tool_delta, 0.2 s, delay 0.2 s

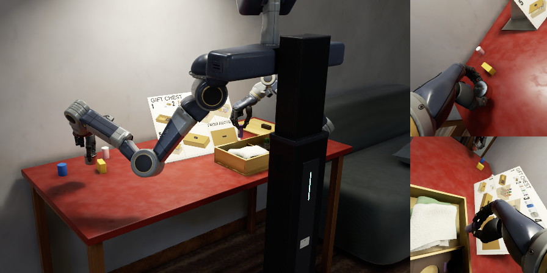R 160 545 1812, -6 100 1, -99 -5 -14, 13, tips 15 31 124, 25 58 125, 6 60 125, -10 43 56, -22 41 51. L -431 573 1510, -1 100 6, 16 6 -99, 39, tips 15 -17 124, 24 -72 125, 6 -72 125, -10 -42 56, -22 -42 51. Base. Camera 1452, 0 31 95, 100 0 0

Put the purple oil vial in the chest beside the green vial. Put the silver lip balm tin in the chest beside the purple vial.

R482416511501502484487t502511497i499495498m500494498r500500500l501499501 L500500500500500500485t501488498i499506499m500505498r500500500l501501501 B500500500
